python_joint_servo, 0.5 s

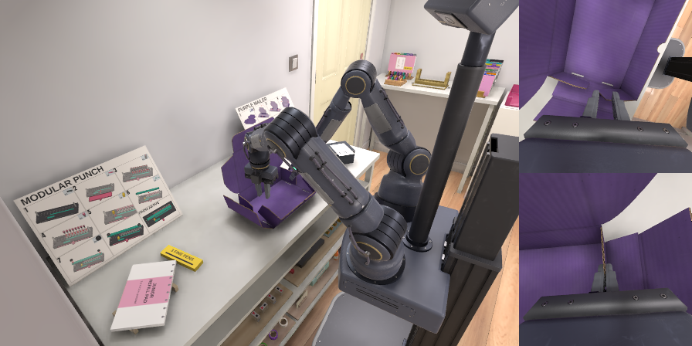R joints -40 46 -43 119 -26 -2 44, 500 -183 866, 48 -8 -87, -16 -99 0, 2. L joints -6 38 18 92 -30 61 -48, 483 81 951, -1 -6 -100, -100 -6 1, 23. Torso joints 510. Base. Camera -8 797 1594, 49 -69 -54, -84 -54 -6
right.servo_j([-0.697, 0.798, -0.750, 2.071, -0.458, -0.028, 0.772])
right.gripper.move(0.002)
left.servo_j([-0.104, 0.670, 0.307, 1.612, -0.526, 1.061, -0.846])
left.gripper.move(0.023)
torso.move(0.510)
base.move(0.000, 0.000, 0.000)

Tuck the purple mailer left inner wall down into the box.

right.servo_j([-0.702, 0.802, -0.756, 2.073, -0.455, -0.036, 0.772])
right.gripper.move(0.000)
left.servo_j([-0.056, 0.660, 0.300, 1.653, -0.528, 1.017, -0.882])
